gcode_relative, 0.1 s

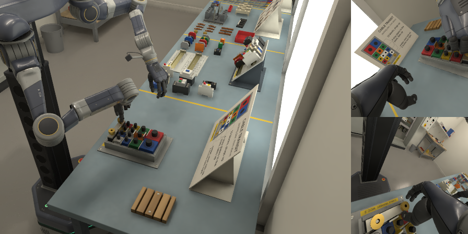R 354 -33 103, 0 0 -100, -63 77 0, 32, tips 15 23 124, 23 70 125, 6 70 126, -10 40 66, -22 39 59. L 447 152 131, 0 -1 -100, -86 50 0, 36, tips 14 -22 124, 24 -72 126, 6 -72 126, -10 -40 66, -21 -39 59. Base. Camera 877 -953 960, -22 74 -63, 95 32 5

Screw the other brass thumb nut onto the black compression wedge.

T1 G91 G1 X0.1 Y-0.2 Z-5.0 A0.0 B0.0 C0.0 S31.9
T2 G91 G1 X0.0 Y0.0 Z0.0 A0.0 B0.0 C0.0 S36.0
